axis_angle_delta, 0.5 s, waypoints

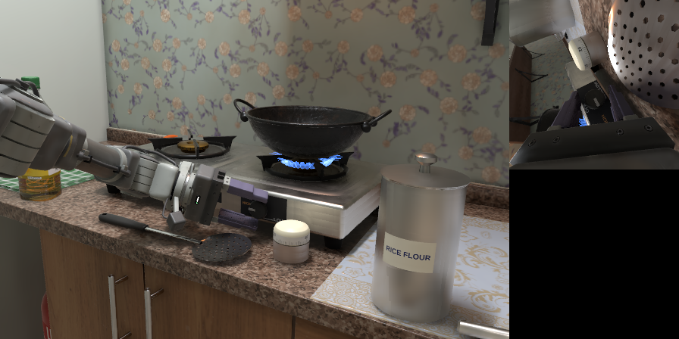R 717 127 901, 50 -81 -29, 1 34 -94, 52. Camera 16 -292 1201, 83 50 -26, 52 -85 2

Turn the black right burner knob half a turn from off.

position: 0.0 -0.1 0.1; rotation: 1.00 0.01 0.00 29.0
